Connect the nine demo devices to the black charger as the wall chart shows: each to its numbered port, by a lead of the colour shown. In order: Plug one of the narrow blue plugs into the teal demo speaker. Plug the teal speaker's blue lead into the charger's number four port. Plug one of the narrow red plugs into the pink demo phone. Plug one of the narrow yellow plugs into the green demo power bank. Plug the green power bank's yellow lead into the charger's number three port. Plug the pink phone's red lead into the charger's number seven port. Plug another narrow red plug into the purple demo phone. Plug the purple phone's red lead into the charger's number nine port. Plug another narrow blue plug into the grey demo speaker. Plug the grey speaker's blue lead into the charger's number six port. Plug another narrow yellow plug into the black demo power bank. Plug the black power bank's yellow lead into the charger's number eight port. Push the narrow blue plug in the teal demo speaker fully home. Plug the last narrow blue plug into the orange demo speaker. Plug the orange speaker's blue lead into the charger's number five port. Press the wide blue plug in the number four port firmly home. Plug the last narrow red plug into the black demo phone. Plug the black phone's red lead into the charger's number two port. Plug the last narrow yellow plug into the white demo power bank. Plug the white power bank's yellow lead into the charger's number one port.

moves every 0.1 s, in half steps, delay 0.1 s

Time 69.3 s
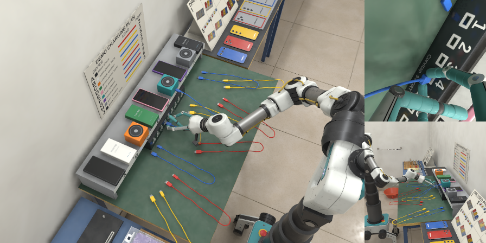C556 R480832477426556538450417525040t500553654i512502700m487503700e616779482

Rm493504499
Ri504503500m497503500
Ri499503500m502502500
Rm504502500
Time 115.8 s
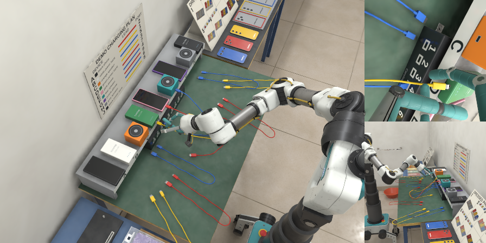C556 R477814460439572532439431539043t500553654i513507699m487507699e599776479

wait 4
R502498499503498505500
R503500501506494508500
R505500504507490514500
R505500507509488516500
R505502507507486517500
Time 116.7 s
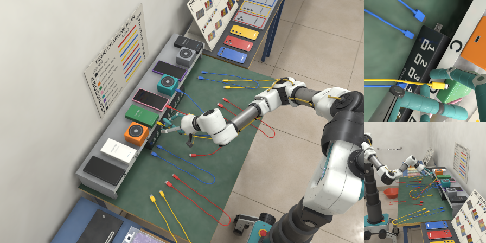C556 R477814460434568532441427535043t500553654i513507699m487507699e604777480

R503500505507486517500
R505500507507486517500
R505500504509486516500
R505502507509488516500
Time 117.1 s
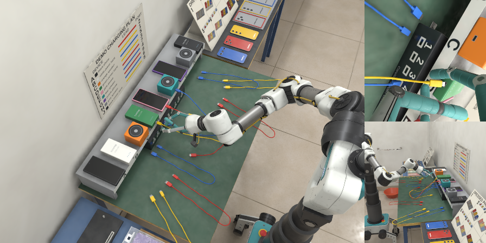C556 R477814462425560529446420527043t500553654i513507699m487507699e611777482

R505502507510488518500
R505502507508488519500
R505502504507486517500
R505500507507486517500e538494510
